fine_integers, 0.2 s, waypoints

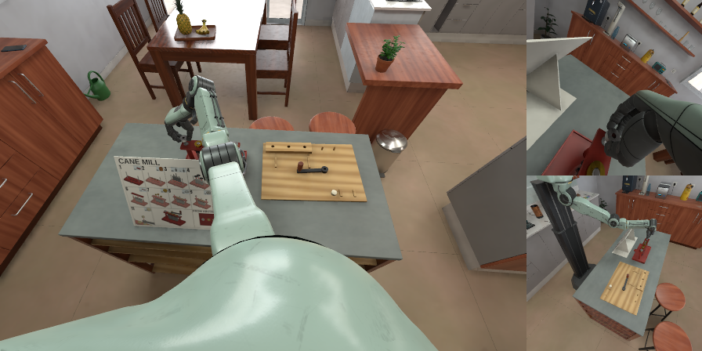R 671 466 180, -2 2 -100, -7 100 2, 21, tips 18 37 148, 31 76 150, 7 77 149, -13 52 67. Base. Head 11 56. Camera 100 13 848, 55 11 -83, 19 -98 0
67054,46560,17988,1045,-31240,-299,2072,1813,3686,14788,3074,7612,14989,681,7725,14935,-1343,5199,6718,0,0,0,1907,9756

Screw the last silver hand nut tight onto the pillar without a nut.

67065,46576,17569,1052,-31251,-293,590,2229,7275,13298,2766,5612,14280,673,5923,14132,-1342,5207,6721,12,0,0,1902,9754
